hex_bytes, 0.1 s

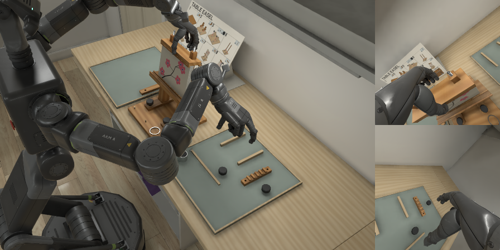R 153 796 777, 0 100 1, 88 0 -48, 96, tips 15 -10 124, 24 104 125, 6 104 126, -10 40 66, -21 39 59. L -16 710 1127, -19 98 -12, -82 -22 -52, 68, tips 15 -6 124, 21 -88 126, 4 -89 126, -13 -88 121, -28 -90 109. Base. Camera 1887, 0 70 71, 100 0 0

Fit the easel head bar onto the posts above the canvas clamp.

8008008008008008000148008008008008008008008008008008008008008008007FA7BB77A8008008007CA7FA82680080082680080082C7FA80083080080182F800800800800
